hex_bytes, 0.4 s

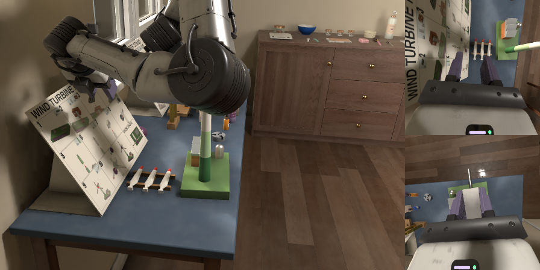R 19 303 880, 64 76 -3, -5 1 -100, 28. L -228 288 841, 15 77 62, 97 0 -22, 38. Base. Camera 581, 1 43 90, 100 -3 0

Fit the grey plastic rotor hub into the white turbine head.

8008008008008008008EA800800800800800800981800800800
